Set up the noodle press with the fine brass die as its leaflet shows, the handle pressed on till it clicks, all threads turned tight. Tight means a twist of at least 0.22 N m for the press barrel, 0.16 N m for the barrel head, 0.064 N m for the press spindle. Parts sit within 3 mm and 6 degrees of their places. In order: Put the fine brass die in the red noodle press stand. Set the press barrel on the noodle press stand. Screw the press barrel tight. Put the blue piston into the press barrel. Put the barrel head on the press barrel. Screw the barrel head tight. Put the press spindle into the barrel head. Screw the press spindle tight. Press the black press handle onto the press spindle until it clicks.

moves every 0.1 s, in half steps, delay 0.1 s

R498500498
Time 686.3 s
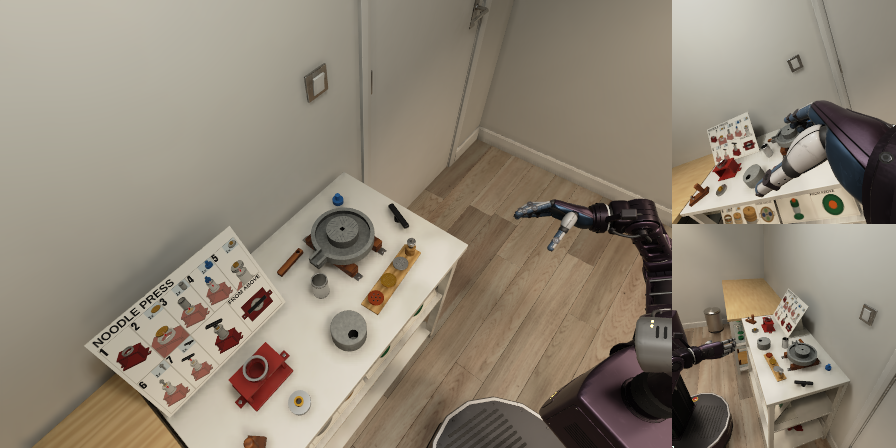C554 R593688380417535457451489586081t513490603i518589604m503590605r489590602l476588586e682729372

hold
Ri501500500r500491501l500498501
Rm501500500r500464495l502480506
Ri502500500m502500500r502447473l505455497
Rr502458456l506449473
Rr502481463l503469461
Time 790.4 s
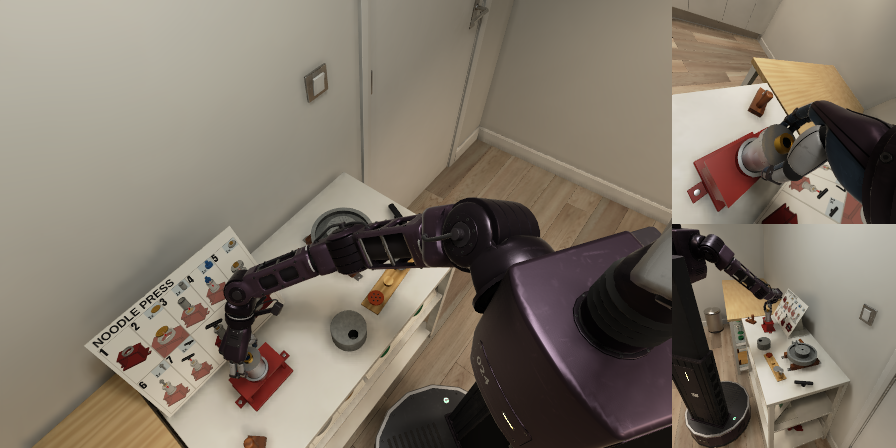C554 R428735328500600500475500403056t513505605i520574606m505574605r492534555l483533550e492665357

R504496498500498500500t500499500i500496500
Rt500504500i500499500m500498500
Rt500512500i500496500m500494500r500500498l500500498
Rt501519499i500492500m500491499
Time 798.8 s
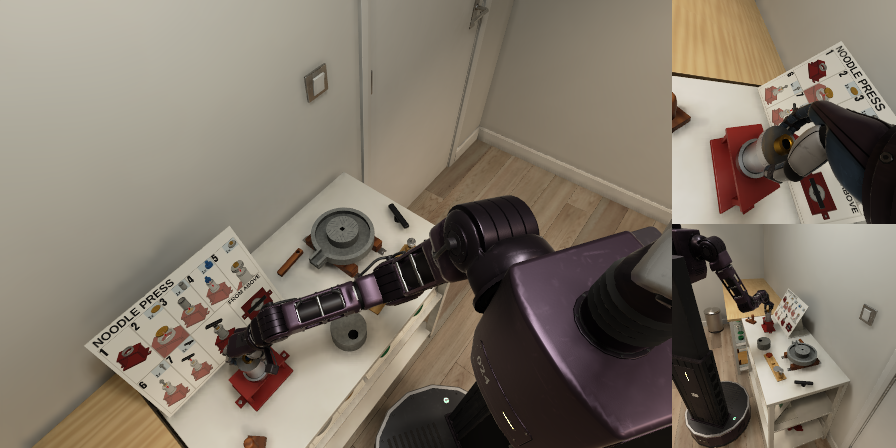C554 R428735328500600499401500511051t512507604i520571605m505571605r492533549l482534544e516684344

R500498498502624500500e458492380
R500498498502618500500t502514499i499494500m500494499
R500498498504592498500t500503500i500499500m500499500r501499500l500499500
R502498496504558498500t500499500i500502500m500502500
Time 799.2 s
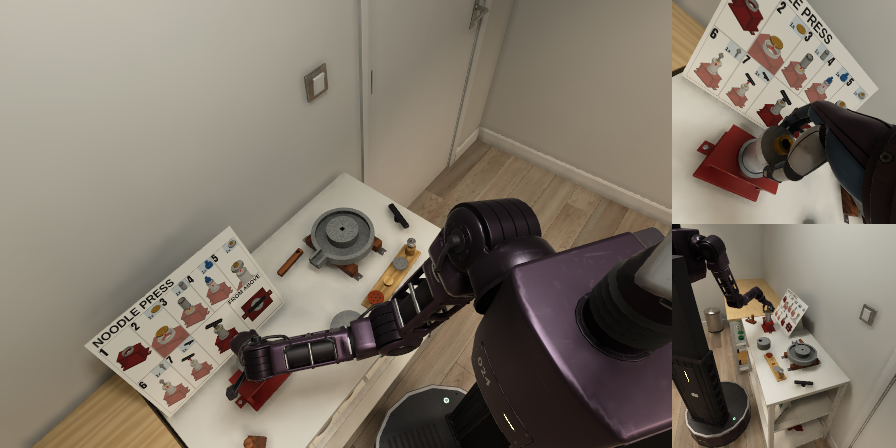C554 R428735328499600499439501580052t512507605i520571605m505571605r491534548l482535543e510684322

R502498498502514498500t500497500i500504500m500504500
R502498498500472500500t501494500i500507500m500507500r500500501l500500501
R502498500500426500500t501494500m500506500r499500503l501499502
R504498500500394500500t501497500i500503500m500503500r499500506l500499504e556526595
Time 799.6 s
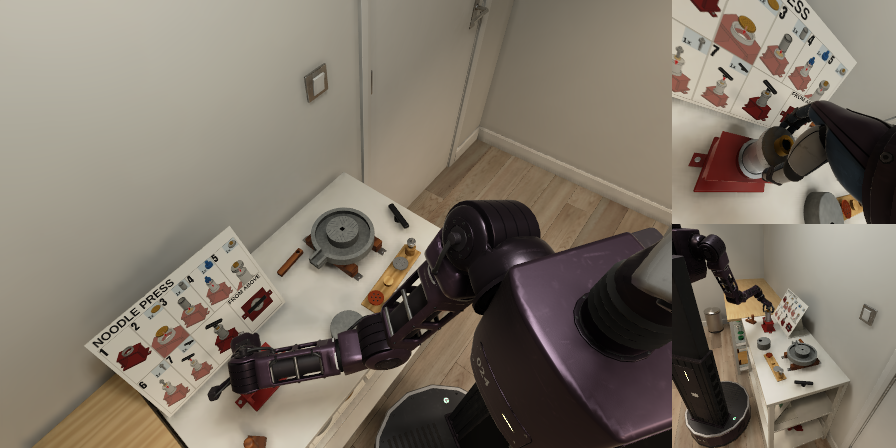C554 R428735328500600500454500589060t512503605i520575605m505575605r493533548l482534543e506682318

R504498498500378500500r499501504
R504500498500372500500r500501503l500500502e528494641
R502500496500372500500r500500502l500500501
R502500496500374500500r500500502l501500501
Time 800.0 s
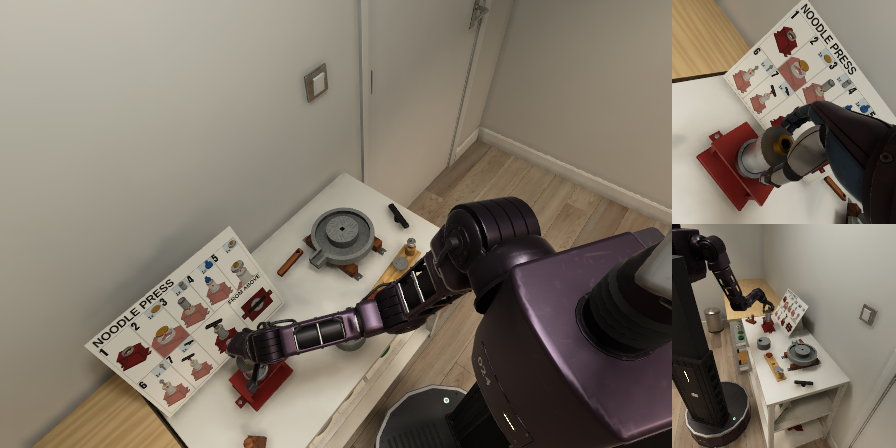C554 R428735328500600500406500533066t513500605i520579605m505579605r492534553l482533547e515685338

R502500496498376500500l500500501
R502500500498380498500t500505500i500495500m500495500l500500502
R500498504498386498500
R498498506498392500500t500505500i500495500m500495500
